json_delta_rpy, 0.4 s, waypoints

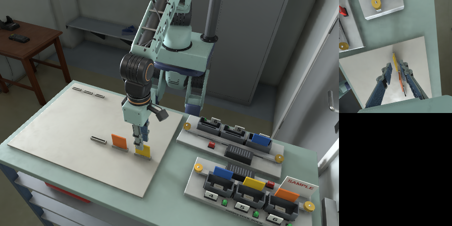R 597 61 982, -1 0 -100, 100 -4 -1, 27. Base. Camera 1070 284 1616, -69 -20 -70, -32 95 5

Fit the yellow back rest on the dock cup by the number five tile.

{"arm": {"position": {"x": -0.6, "y": 0.7, "z": -27.7}, "rotation": {"roll": -0.4, "pitch": -0.7, "yaw": -0.5}}, "base": {"forward": 0.0, "left": -0.1, "turn_left": 0.0}}
